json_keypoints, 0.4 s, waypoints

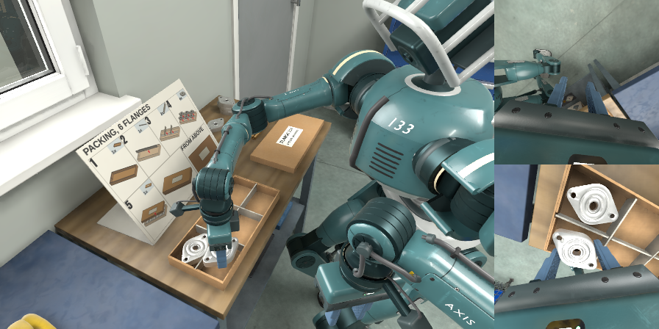R 482 52 60, 0 1 -100, -5 -100 -1, 63. L 311 298 180, 0 0 -100, 100 0 0, 36. Base. Camera 515 497 679, -16 -76 -63, -98 21 0
{"right": {"points": [482.5, 50.3, 180.0, 484.1, 93.5, 60.5, 479.8, 10.4, 59.4]}, "left": {"points": [311.1, 298.4, 300.2, 338.7, 298.0, 180.1, 282.4, 298.2, 180.3]}, "base": [0.0, 0.0, 0.000]}

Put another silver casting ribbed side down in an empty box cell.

{"right": {"points": [483.8, 50.7, 149.7, 485.1, 89.1, 30.2, 481.2, 15.6, 29.2]}, "left": {"points": [311.0, 298.4, 300.2, 338.6, 298.1, 180.1, 282.3, 298.2, 180.4]}}
